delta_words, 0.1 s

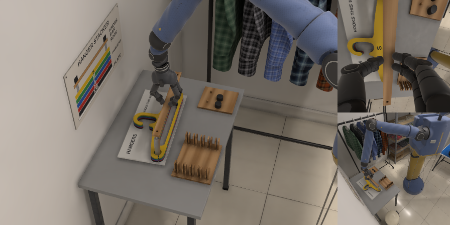R -46 1546 1623, 15 99 -4, 96 -16 -24, 19, tips 0 -37 176, 15 5 173, -15 5 173. Base. Camera 2504, -2 71 71, 100 3 0

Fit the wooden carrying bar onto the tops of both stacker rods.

R left 2 up 2 tipaway 0 close 15t500524493i500483490m500483489 B500500500
